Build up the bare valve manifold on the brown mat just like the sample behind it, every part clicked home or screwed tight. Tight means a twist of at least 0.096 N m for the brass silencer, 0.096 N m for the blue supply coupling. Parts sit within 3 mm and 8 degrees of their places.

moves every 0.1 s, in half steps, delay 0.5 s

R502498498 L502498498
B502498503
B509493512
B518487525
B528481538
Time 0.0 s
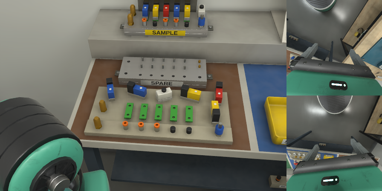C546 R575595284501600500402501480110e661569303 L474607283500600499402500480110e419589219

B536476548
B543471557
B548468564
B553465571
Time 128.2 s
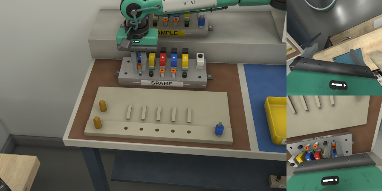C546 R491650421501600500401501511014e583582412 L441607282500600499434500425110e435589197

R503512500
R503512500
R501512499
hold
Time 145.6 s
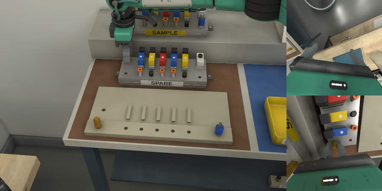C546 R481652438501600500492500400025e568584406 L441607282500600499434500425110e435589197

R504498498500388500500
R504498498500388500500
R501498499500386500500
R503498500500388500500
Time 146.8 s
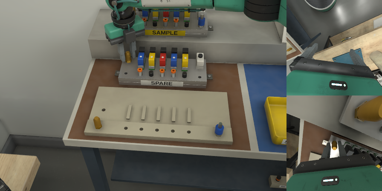C546 R481652438501600500585499553025e568584406 L440607282500600499434500425110e435589197

R504498498499388501500
R503498500499388501500
R503498500500390500500
R501498499501388501500
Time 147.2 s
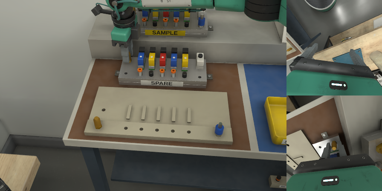C546 R481652438501600500517500598025e568584406 L440607282500600499434500425110e435589197

R501498499501386501500
R504498498500388500500
R504498498500390500500
R503498500500390500500
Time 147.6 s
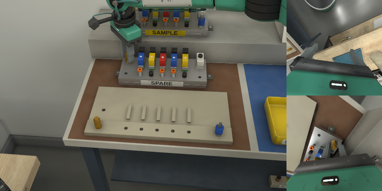C546 R481652438501600500439501579025e568584406 L441607282500600499434500425110e435589197

R503498500500388500500
R501498499500388500500
R503498497501396501500
R504498498501434501500
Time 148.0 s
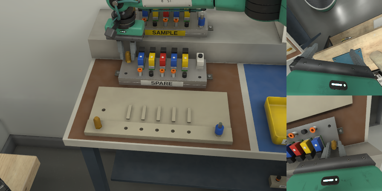C546 R481653438501600500400501507025e568584406 L441607282500600499434500425110e435589197

R504498501500476500500
hold
R501498499500500500475
hold
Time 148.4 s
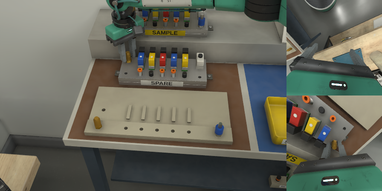C546 R481653438501600500427500431025e568584406 L440607282500600499434500425110e435589197

hold
hold
hold
hold
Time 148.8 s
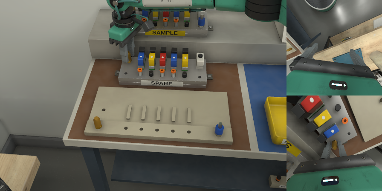C546 R481653438501600500451500413025e568584406 L441607282500600499434500425110e435589197

R503498500500546500500
R503498500500592500500
R504498498500612500500
R504498498500612500500
R504498498500614500500
R503498500500612500500e488496495
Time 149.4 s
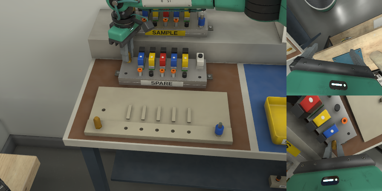C546 R481653438501600500451500413016e568584406 L440607282500600500434500425110e435589197

R501498499500612500500
R501498499500612500500
R501498499499612501500
R501498499499612501500
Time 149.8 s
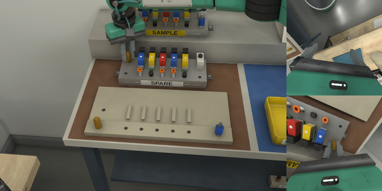C546 R481653438501600500405501470016e568584406 L440607282500600499434500425110e435589197

R501498498500612500500
R500498500500612500500
R500498500500612500500
R500498500500614500500
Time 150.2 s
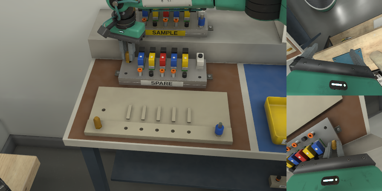C546 R482653438501600500414501551016e568583406 L441607282500600500434500425110e435589197

R500498500500612500500
R500498500500612500500
R500498503501614501500
R500498503501614501500
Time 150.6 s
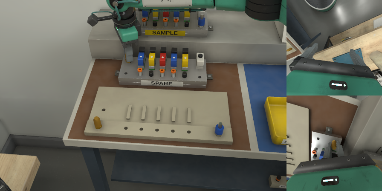C546 R482653438501600500479500598016e568584406 L441607282500600500434500425110e435589197

R500498503500612500500
R500498503500612500500
R500498503501612501500
R500498503501614501500
